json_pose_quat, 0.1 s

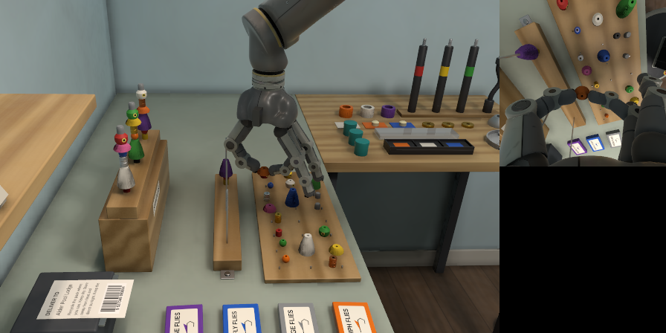R 588 8 95, 0 0 -100, -100 4 0, 18, tips 0 -23 158, 30 101 173, 0 19 160, -30 98 175. Camera 370 827 538, 26 -85 -45, -95 -30 2
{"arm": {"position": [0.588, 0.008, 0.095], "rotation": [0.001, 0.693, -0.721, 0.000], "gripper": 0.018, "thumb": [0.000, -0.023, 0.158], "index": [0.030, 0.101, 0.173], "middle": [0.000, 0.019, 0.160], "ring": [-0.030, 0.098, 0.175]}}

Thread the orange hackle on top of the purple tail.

{"arm": {"position": [0.625, -0.015, 0.115], "rotation": [0.002, 0.732, -0.681, 0.000], "gripper": 0.004, "thumb": [0.000, -0.015, 0.154], "index": [0.030, 0.097, 0.176], "middle": [0.000, 0.007, 0.155], "ring": [-0.030, 0.097, 0.175]}}
